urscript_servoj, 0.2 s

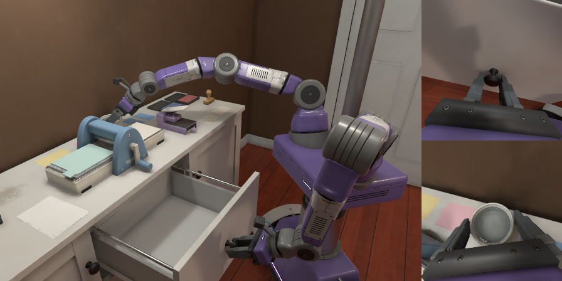R joints 22 62 22 43 119 -31 28, 765 -396 845, 71 -22 -67, -30 -96 0, 94. L joints 33 53 -7 123 108 52 -12, 433 203 656, 65 -57 -50, -66 -75 1, 35. Torso joints 79. Camera 660 825 1352, -22 -86 -47, -97 25 0
servoj([0.3844, 1.0786, 0.3766, 0.7429, 2.0756, -0.5416, 0.4925]) # right
rq_move(0) # right
servoj([0.5732, 0.9181, -0.1297, 2.1535, 1.8923, 0.9137, -0.2065]) # left
rq_move(161) # left
set_torso([0.079])

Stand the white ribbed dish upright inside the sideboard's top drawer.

servoj([0.3821, 1.0797, 0.3750, 0.7417, 2.0743, -0.5413, 0.4951]) # right
rq_move(109) # right
servoj([0.5740, 0.9172, -0.1292, 2.1608, 1.9154, 0.9171, -0.2207]) # left
rq_move(255) # left
